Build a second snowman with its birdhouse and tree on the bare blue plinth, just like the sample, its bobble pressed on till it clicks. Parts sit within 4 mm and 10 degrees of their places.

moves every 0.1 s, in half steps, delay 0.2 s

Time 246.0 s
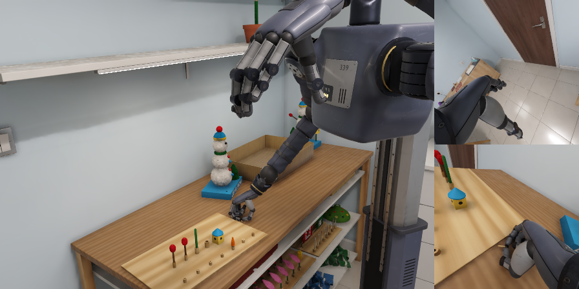C518 R515683566492594467402499521000t518535605i519556607m506544572r490540564l479539558e594579590 L520522366500600500595500533096t515512623i521394624m504394625r487393622l472396602e602521346

Rm500500497r500500497l500500498
hold
Rm500500497r500501498l500501498
hold
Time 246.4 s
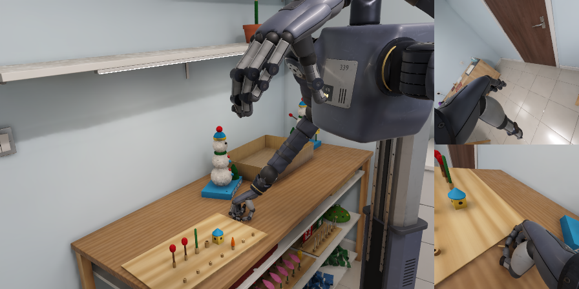C518 R515683566492594467402499522000t518535605i519556607m506544568r490540560l479539555e594579590 L520522366500600500595500533096t515512623i521394624m504394625r487393622l472396602e602521346

hold
R501498498m500501498r499501499l500501498
R501492498
R500488500t500503499
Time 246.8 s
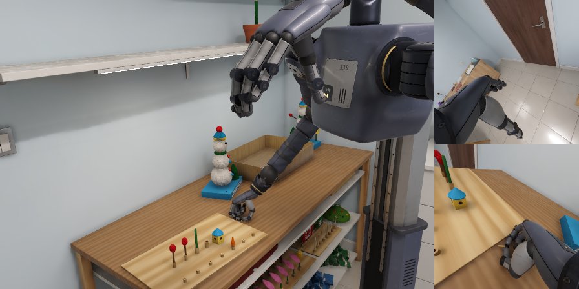C518 R515683566492594467402499522000t518535605i519556607m507544566r490541559l479541553e594579590 L520522366500600500595500532096t515512623i521394624m504394625r487393622l472396602e602521346

R500484500t500502500m500500501l500500501
R500484500m500499503r500500501l501499502
R500484500i500498499r500500502
R500484500
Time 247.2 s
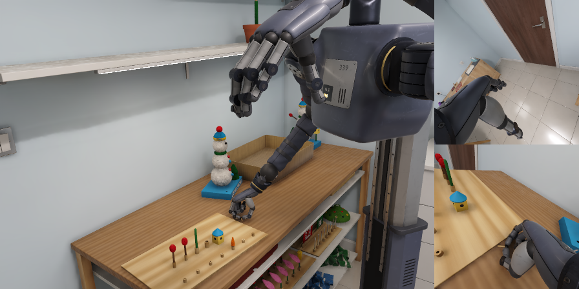C518 R515680565492594467402499521000t518535606i519556608m507545565r490542558l478541553e595578591 L520522366500600500595500533096t515512623i521394624m504394625r487393622l472396602e602521346

R500486500
R500492500
hold
hold
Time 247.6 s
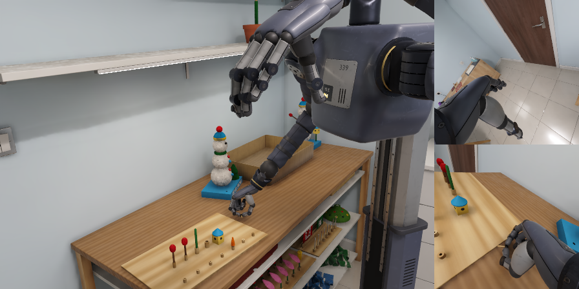C518 R515677565492594467402499521000t518535606i519556608m507544567r490542560l479540554e595575593 L520522366500600500595500532096t515512623i521394624m504394625r487393622l472396602e602521346

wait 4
R506482521507510502500
R514462542514522505500t500503498m500500501
R519450555518528505500t501504498i501497499
R521444561519532507500m500500499r500500499
